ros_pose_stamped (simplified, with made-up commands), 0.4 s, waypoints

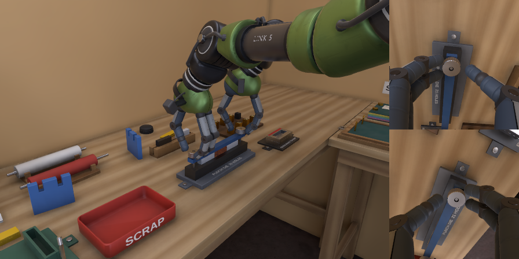R 525 -96 81, 0 0 -100, -88 -47 0, 29, tips 0 -24 146, 12 22 146, -12 23 147. L 526 87 82, 0 0 -100, 100 2 0, 29, tips 0 24 145, 12 -23 147, -12 -23 147. Base. Camera 121 535 368, 62 -69 -37, -75 -67 0
right_pose: {position: {x: 0.5254, y: -0.0956, z: 0.0809}, orientation: {x: -0.857, y: 0.515, z: -0.001, w: 0.002}}
right_gripper: {position: 0.0292}
right_thumb: {thumb_x: 0.0000, thumb_y: -0.0237, thumb_z: 0.1458}
right_index: {index_x: 0.0115, index_y: 0.0224, index_z: 0.1464}
right_middle: {middle_x: -0.0115, middle_y: 0.0228, middle_z: 0.1469}
left_pose: {position: {x: 0.5262, y: 0.0873, z: 0.0819}, orientation: {x: -0.701, y: -0.713, z: -0.001, w: 0.002}}
left_gripper: {position: 0.0293}
left_thumb: {thumb_x: 0.0000, thumb_y: 0.0238, thumb_z: 0.1452}
left_index: {index_x: 0.0115, index_y: -0.0225, index_z: 0.1468}
left_middle: {middle_x: -0.0115, middle_y: -0.0227, middle_z: 0.1468}
base: {forward: 0.0000, left: 0.0000, turn_left: 0.000}

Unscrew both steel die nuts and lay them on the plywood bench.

right_pose: {position: {x: 0.5243, y: -0.0955, z: 0.0815}, orientation: {x: -0.858, y: 0.514, z: -0.001, w: 0.001}}
right_gripper: {position: 0.0166}
right_thumb: {thumb_x: 0.0000, thumb_y: -0.0165, thumb_z: 0.1458}
right_index: {index_x: 0.0115, index_y: 0.0174, index_z: 0.1464}
right_middle: {middle_x: -0.0115, middle_y: 0.0158, middle_z: 0.1469}
left_pose: {position: {x: 0.5248, y: 0.0859, z: 0.0819}, orientation: {x: -0.700, y: -0.714, z: 0.000, w: 0.001}}
left_gripper: {position: 0.0186}
left_thumb: {thumb_x: 0.0000, thumb_y: 0.0198, thumb_z: 0.1452}
left_index: {index_x: 0.0115, index_y: -0.0157, index_z: 0.1468}
left_middle: {middle_x: -0.0115, middle_y: -0.0160, middle_z: 0.1468}
base: {forward: 0.0004, left: -0.0004, turn_left: 0.000}
